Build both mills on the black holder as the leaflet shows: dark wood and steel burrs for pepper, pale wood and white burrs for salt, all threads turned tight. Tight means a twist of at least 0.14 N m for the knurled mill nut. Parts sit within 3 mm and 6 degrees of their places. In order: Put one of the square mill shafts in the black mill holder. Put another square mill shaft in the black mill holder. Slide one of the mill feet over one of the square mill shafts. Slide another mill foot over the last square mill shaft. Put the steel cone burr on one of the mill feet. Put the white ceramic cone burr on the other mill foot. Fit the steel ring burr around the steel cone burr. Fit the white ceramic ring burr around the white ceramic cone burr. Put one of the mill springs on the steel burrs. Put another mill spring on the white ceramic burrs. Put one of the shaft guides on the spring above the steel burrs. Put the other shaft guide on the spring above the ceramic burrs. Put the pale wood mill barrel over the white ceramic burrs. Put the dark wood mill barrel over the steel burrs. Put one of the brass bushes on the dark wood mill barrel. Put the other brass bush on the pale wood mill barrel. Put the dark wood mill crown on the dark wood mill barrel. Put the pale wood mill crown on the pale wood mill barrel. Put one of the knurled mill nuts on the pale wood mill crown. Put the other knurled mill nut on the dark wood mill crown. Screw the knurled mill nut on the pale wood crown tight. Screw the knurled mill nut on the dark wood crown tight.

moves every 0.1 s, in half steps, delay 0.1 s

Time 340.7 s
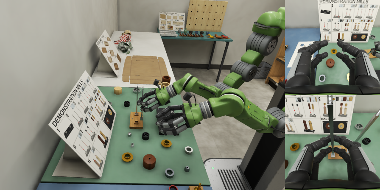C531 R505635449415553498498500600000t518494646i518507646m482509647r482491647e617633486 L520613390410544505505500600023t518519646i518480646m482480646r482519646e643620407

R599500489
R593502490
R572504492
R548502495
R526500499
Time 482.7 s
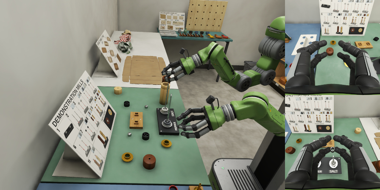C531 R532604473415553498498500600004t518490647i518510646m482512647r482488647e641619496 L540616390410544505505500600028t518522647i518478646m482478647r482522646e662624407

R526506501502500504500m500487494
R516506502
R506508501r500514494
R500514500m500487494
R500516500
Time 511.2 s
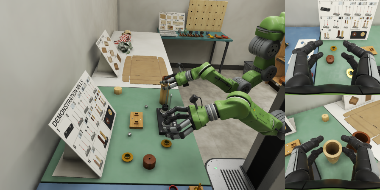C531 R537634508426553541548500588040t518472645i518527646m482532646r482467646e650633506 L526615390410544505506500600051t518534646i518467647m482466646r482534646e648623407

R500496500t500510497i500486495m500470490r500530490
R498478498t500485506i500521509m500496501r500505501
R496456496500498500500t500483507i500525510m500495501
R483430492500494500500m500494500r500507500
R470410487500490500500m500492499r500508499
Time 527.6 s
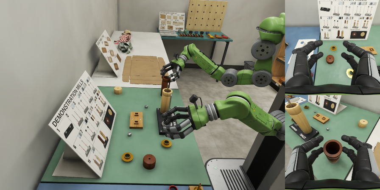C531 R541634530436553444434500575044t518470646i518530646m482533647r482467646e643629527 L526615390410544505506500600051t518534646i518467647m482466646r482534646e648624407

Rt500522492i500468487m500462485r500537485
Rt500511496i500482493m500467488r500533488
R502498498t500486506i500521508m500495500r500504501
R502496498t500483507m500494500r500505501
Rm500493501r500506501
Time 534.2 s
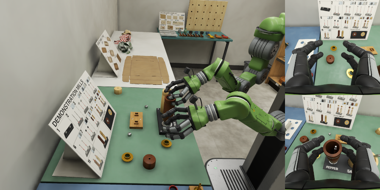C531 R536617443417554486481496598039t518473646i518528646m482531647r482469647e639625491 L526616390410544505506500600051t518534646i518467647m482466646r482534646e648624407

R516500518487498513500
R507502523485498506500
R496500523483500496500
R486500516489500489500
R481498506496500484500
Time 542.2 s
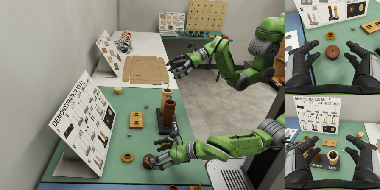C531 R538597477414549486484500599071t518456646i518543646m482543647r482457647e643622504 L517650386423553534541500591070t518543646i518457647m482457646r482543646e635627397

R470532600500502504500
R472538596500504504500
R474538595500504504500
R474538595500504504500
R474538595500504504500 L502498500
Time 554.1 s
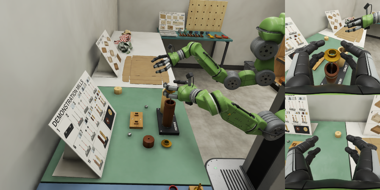C531 R522615528411544490489500599071t518456646i518543646m482543647r482457647e642629519 L536607447449523583585500552039t518528647i518473647m482470647r482530647e637626407

L500548502487500491500m500519495
L500544504489502493500r500482495
L502530502494502497500m500520495r500481495
L502516500496500498500
L502508500r500480495
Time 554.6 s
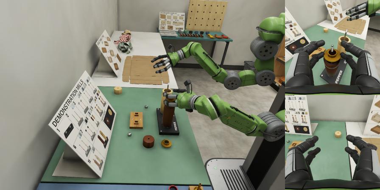C531 R522616528411544490489500599071t518456646i518543646m482543647r482457647e642629519 L537618446452533581586500551039t518528647i518473647m482470647r482530647e638627408

L500504502m500521495
L500502502m500521494
L500502502502500502500r500479494
L502502500506500503500m500522494
L504502498511500507500
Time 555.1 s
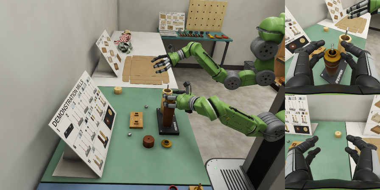C531 R522615528411544490489500599071t518456646i518543646m482543647r482457647e642629519 L536620447451534581586500552039t518528647i518473647m482470647r482530647e638627408

L506502495515500508500r500478494
L505504493515500508500m500523493
L505506493513500509500
L504508496509500505500t500503500i500497500m500520494r500480494
L502508498504500502500t500508500i500491500m500514495r500486495
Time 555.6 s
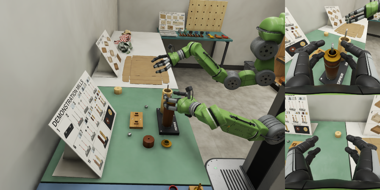C531 R522615528411544490489500599071t518456646i518543646m482543647r482457647e642629519 L537621446450521584586500552039t518528647i518473647m482470647r482530647e641631407

L502506500t500513500i500487500m500508497r500493497
Lm500506497r500495497
Lm500504498r500497498
Lm500502499r500498499
Lm500500499r500500499
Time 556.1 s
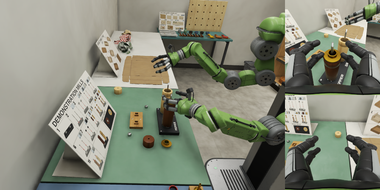C531 R522615528411544490489500599071t518456646i518543646m482543647r482457647e642629519 L537621445449519584586500552065t518541647i518460647m482469645r482531645e641632407

Lm500498500r500502501
Lm500497500r500504501
Lm500496501r500504501
Re488518503 Lm500496501r500504501e498514500
Lm500494501r500505501
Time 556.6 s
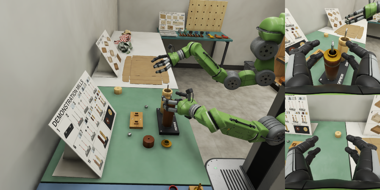C531 R522616528411544490489500599071t518456646i518543646m482543647r482457647e642629519 L537622445449519584586500552066t518541647i518459647m482465645r482535646e641632407

Lr500505501
hold
Lm500498500r500502500
hold
hold
L509490487
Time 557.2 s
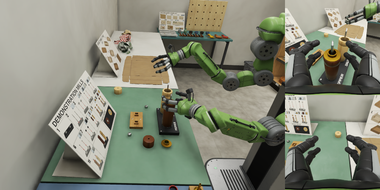C531 R522615528411544490489500599071t518456646i518543646m482543647r482457647e640631519 L537622445449519584586500552066t518541647i518459647m482459646r482541647e641633407

L517480474
L526474457500498502500
L528480447500496500500
L518514442500492500500
L504554445500488498500
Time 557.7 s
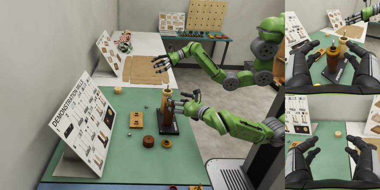C531 R522615528411544490489500599071t518456646i518543646m482543647r482457647e640631519 L542617436447519583584500554066t518541647i518459647m482459646r482541647e644632406

L494578448498486498500
L493584450498484498500
L493586454498484498500
L493586454498484498500
L493580456498484500500
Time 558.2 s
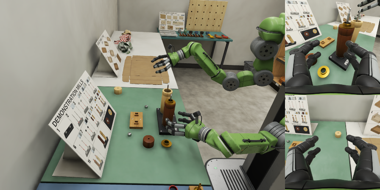C531 R522615528411544490489500599071t518456646i518543646m482543647r482457647e640631519 L540639422437521575577500564066t518541647i518459647m482459646r482541647e649637405

L494572458498484498500
L495556468498488498500
L498536480498492500500
L501518492500496500500
hold
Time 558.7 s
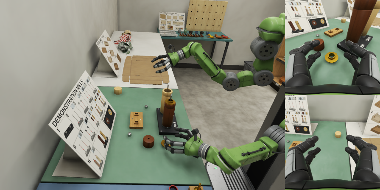C531 R522615528411544490489500599071t518456646i518543646m482543647r482457647e640631519 L538654414430522568570500572066t518541647i518459647m482459646r482541647e651641404

L500498500
hold
L500500500
L496510504
L491522509
L489528513
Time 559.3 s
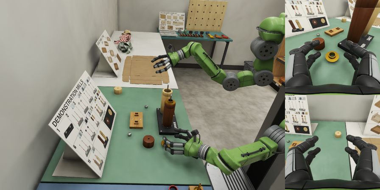C531 R522615528411544490489500599071t518456646i518543646m482543647r482457647e640631519 L538655414430522568570500572066t518541647i518459647m482459646r482541647e651642404

L489528513498498500500t500497500i500503500m500503500r500497500
L491528511t500496500i500505500m500505500r500495500
L493524509t500488498i500517497m500518498r500483497
L496514504t500498500i500503500m500503500r500497500
L500504502i500497500m500497500r500503500
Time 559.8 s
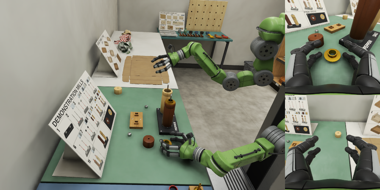C531 R522615528411544490489500599071t518456646i518543646m482543647r482457647e640631519 L534662417430523567569500572054t518536646i518466646m482466646r482534646e650643405

Li500493501m500493501r500506501
Lm500494501r500506501
Lm500495501r500505501
L502500500r500505500
L502498500t500497500i500503500m500502500r500499500
Lt500495500i500505500m500509500r500495500
Lt500495500m500510500r500495500
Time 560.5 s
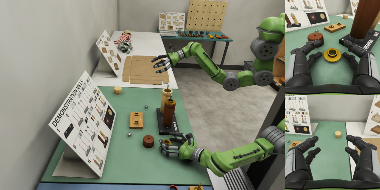C531 R522615528411544490489500599071t518456646i518543646m482543647r482457647e640631519 L534663417430523567569500572057t518536647i518464646m482462647r482537647e649643405

Lt500495500i500505500m500505500r500495500
Lt500495500i500505500m500504500r500495500
Lm500500499r500495500
Lm500503499r500497499
Lt500495498i500507498m500510498r500491498
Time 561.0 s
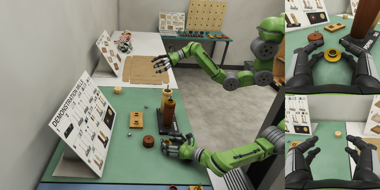C531 R522615528411544490489500599071t518456646i518543646m482543647r482457647e640631519 L534663417430523567569500572041t518528647i518471647m482469647r482532647e649643405

L500496500t500491497i500513496m500517496r500485496
L500478502
L496454502500496500500t500505502i500495502m500502500r500496500
L488426505500490500500m500502500r500495500
L481408510500484500500t500506502m500503500r500494500
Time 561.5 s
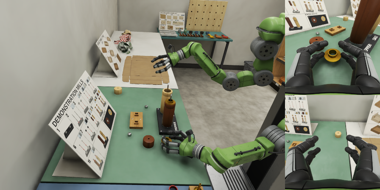C531 R522615527411544490489500599071t518456646i518543646m482543647r482457647e640631519 L533657417428523566568500574030t518524646i518478645m482470647r482532647e650642405

L475394513500480502500
L473390513500478502500m500505499r500493499
L473390513500478500500i500499500m500506499
L473390513500480500500m500507499r500492499
L473390513500480502500
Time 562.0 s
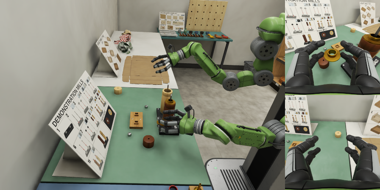C531 R522615528411544490489500599071t518456646i518543646m482543647r482457647e640631519 L526630420418523552553500585039t518527647i518473647m482469647r482530647e650637407

L474390519500478502500m500508499r500492499
L474402537500474500500m500509498r500491499
L474414559500472500500m500510498
L477442585500474500500r500491498
L479464603500476502500m500511498r500490498
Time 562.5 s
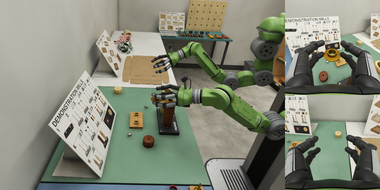C531 R522615528411544490489500599071t518456646i518543646m482543647r482457647e640631519 L518605429408523533534500594039t518527647i518472647m482469647r482530648e644628411

L484486610500476502500
L488496614500478500500m500512497r500490497
L496504615500478500500r500489497
L510506612500478500500m500513497
L535512599500476500500m500513497r500488497
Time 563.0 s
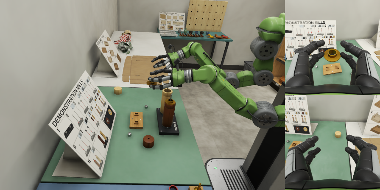C531 R522616528411544490489500599071t518456646i518543646m482543647r482457647e640631519 L514602458404523513514500599039t518527647i518472647m482470647r482530647e639624424

L557514578500478500500m500514497
L558514550500482502500r500487497
L545510525500488502500
L525506507m500515496r500486496
hold
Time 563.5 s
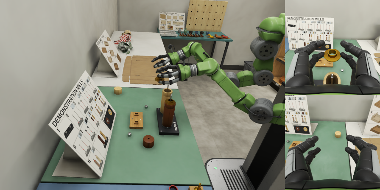C531 R522615528411544490489500599071t518456646i518543646m482543647r482457647e640631519 L525605473402522498498500600039t518527647i518472647m482470647r482530647e642625434

L502500498m500516496
Lr500485496
Lm500516496
L506498499m500517496r500484496
L520500498
L538502498m500518496r500483496
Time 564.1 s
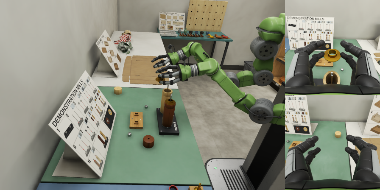C531 R522616528411544490489500599071t518456646i518543646m482543647r482457647e640631519 L526606473403522498498500600039t518527647i518472647m482470647r482530647e643626434

L550504499
L552508500500500498500
L536526500499500492500m500519495r500482495
L514544499501498486500
L500550498500498484500r500481495
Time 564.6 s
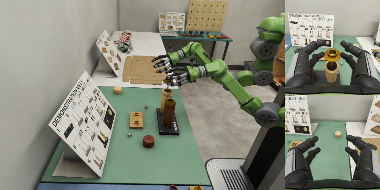C531 R522615528411544490489500599071t518456646i518543646m482543647r482457647e640631519 L536609474403524499499500600039t518527647i518472647m482470647r482530647e650629431

L498544498501500486500m500520495
L500530498m500520494
L502516498500500496500r500480495
L502508498m500521494
L502504500r500479495
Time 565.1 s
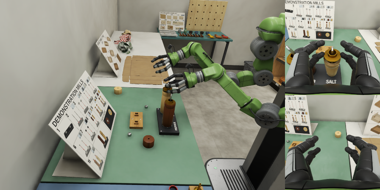C531 R522616528411544490489500599071t518456646i518543646m482543647r482457647e640631519 L536619473406534498498500600039t518527647i518472647m482470647r482530647e650629430

L500502500m500521494
L498502498500500502500m500522494
L500502498501500508500r500478494
L506502497501500512500m500522493
L510502499500500516500r500477494
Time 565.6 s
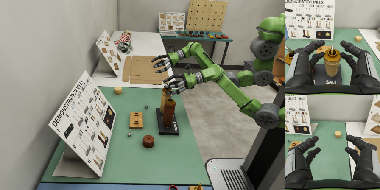C531 R522616528411544490489500599071t518456646i518543646m482543647r482457647e640631519 L535620473405532498498500600039t518527647i518472647m482470647r482530647e650630430

L510504499500500518500m500523493
L508506499500500516500r500477493
L506508497499500510500t500503500i500497500m500520494r500479494
Lt500509500i500492500m500514495r500485495
Lt500513500i500487500m500508497r500491497
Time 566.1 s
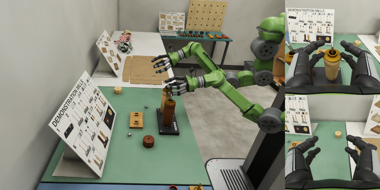C531 R522615528411544490489500599071t518456646i518543646m482543647r482457647e640631519 L537621473402519498498500600040t518528647i518472647m482471647r482530647e654634428

L500506500500500500500m500506497r500494497
Lm500504498r500496498
Lm500502499r500498499
Lm500501499r500500499
Lm500499500r500501500
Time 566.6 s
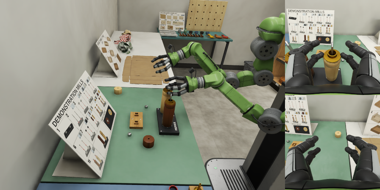C531 R522616528411544490489500599071t518456646i518543646m482543647r482457647e640631519 L537621474402518498498500600065t518541647i518459647m482469645r482531645e654635428

Lm500497500r500503500
Lm500496501r500504501
Lm500496501r500505501
Lm500495501r500506501
Lm500495501r500506501
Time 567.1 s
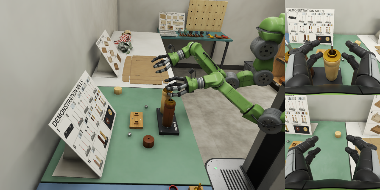C531 R522616528411544490489500599071t518456646i518543646m482543647r482457647e640631519 L537622474402519498498500600066t518541647i518459647m482464646r482535646e654635428

hold
hold
Lm500499500
Lm500499500
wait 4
L502498496
hold
hold
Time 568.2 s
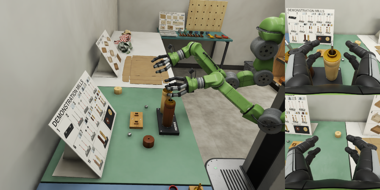C531 R522616528411544490489500599071t518456646i518543646m482543647r482457647e640631519 L537622473402519498498500600066t518541647i518459647m482459647r482541647e654635428

hold
L520488498
L538474498t500502500i500498500m500498500r500502500
L548456493500502500500
L546440483500504498500i500498500m500498500
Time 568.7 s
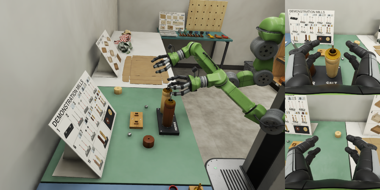C531 R522616528411544490489500599071t518456646i518543646m482543647r482457647e640631519 L542618473402519498498500600068t518542647i518458647m482458647r482542647e656635426

L518426464499508494500t500501500
L488418447497514492500
L465422431497516490500
L457432420497516488500
L454448410497518488500
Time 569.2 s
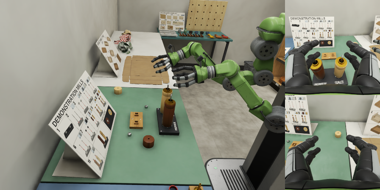C531 R522616528411544490489500599071t518456646i518543646m482543647r482457647e640631519 L541600461404525508509502600070t518543647i518457647m482457647r482543647e656629423

L452468407497518490500
L449488403497518490500
L449504403497518490500
L452528409499518490500
L457552420499518488500
